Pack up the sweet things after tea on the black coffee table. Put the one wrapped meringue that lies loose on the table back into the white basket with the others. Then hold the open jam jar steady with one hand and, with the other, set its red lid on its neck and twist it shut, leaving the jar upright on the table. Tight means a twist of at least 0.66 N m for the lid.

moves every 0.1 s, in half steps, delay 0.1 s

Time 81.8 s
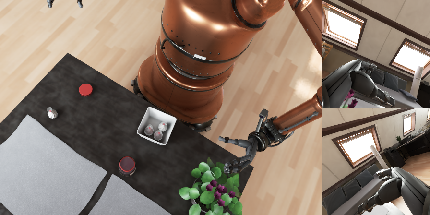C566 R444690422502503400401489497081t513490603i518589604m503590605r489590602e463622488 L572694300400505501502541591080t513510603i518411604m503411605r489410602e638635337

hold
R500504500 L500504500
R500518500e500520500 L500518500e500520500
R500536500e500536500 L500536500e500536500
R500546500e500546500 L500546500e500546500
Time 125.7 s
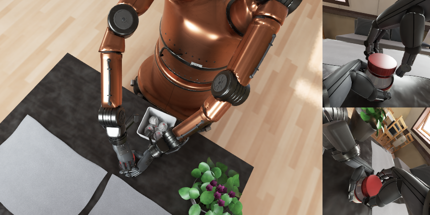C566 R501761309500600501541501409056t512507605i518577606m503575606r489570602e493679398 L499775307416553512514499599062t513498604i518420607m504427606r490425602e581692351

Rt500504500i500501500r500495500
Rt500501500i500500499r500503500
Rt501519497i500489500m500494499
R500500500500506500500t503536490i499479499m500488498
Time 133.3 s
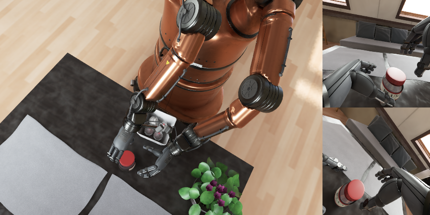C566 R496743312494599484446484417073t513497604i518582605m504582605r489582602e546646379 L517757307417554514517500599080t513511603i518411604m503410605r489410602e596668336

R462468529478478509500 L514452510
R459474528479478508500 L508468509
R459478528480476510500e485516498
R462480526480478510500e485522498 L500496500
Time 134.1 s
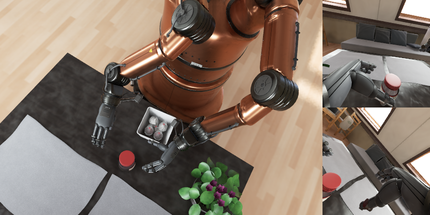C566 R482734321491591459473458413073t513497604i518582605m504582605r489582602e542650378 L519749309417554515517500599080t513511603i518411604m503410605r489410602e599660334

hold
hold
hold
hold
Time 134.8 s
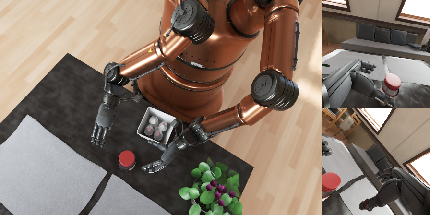C566 R482734321491591459473458413073t513497604i518582605m504582605r489582602e542650378 L519749309417554515517500599080t513511603i518411604m503410605r489410602e599660334

done
